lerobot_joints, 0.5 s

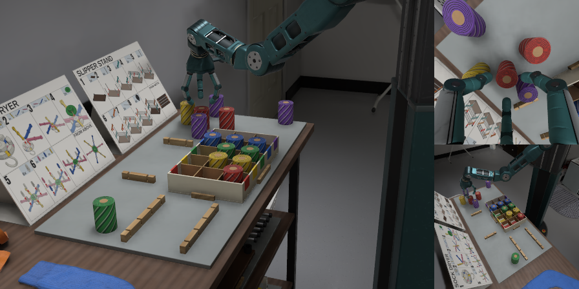R joints 44 43 62 -25 -74 -140, 463 -430 118, 0 1 -100, -12 99 1, 59, tips 0 -38 152, 33 19 152, -32 19 152. Torso joints 688. Base. Camera 341 1418 729, 4 -92 -39, -100 -3 -2
{"j1.pos": 43.9, "j2.pos": 43.0, "j3.pos": 61.9, "j4.pos": -24.9, "j5.pos": -73.8, "j6.pos": -140.2, "grip.pos": 40, "thumb_x.pos": 0.0, "thumb_y.pos": -37.9, "thumb_z.pos": 152.4, "index_x.pos": 32.8, "index_y.pos": 19.0, "index_z.pos": 152.4, "middle_x.pos": -32.1, "middle_y.pos": 18.5, "middle_z.pos": 152.4, "t1.pos": 687.5, "forward.pos": 0.0, "left.pos": 0.0, "turn_left.pos": 0.0}

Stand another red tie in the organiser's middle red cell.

{"j1.pos": 43.8, "j2.pos": 42.4, "j3.pos": 55.5, "j4.pos": -26.0, "j5.pos": -67.6, "j6.pos": -137.0, "grip.pos": 33, "thumb_x.pos": 0.0, "thumb_y.pos": -29.9, "thumb_z.pos": 152.4, "index_x.pos": 25.8, "index_y.pos": 15.0, "index_z.pos": 152.4, "middle_x.pos": -28.1, "middle_y.pos": 16.5, "middle_z.pos": 152.4, "t1.pos": 687.5, "forward.pos": -0.1, "left.pos": 0.0, "turn_left.pos": 0.0}
